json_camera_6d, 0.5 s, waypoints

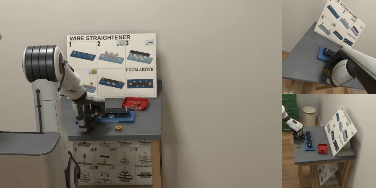R -222 131 1941, 4 89 45, 35 -43 83, 19, tips 21 44 177, 34 85 178, 9 84 179, -14 57 94, -31 56 84. Camera 994, -4 -89 -45
{"arm": {"position": [-0.222, 0.131, 1.941], "rotation": [-0.936, -0.125, 0.330, 0.351, -0.432, 0.831], "gripper": 0.019, "thumb": [0.021, 0.044, 0.177], "index": [0.034, 0.085, 0.178], "middle": [0.009, 0.084, 0.179], "ring": [-0.014, 0.057, 0.094], "little": [-0.031, 0.056, 0.084]}}

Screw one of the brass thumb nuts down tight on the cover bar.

{"arm": {"position": [-0.222, 0.130, 1.941], "rotation": [-0.935, -0.125, 0.330, 0.351, -0.432, 0.831], "gripper": 0.002, "thumb": [0.023, 0.056, 0.173], "index": [0.032, 0.081, 0.177], "middle": [0.008, 0.079, 0.176], "ring": [-0.014, 0.057, 0.087], "little": [-0.029, 0.057, 0.079]}}
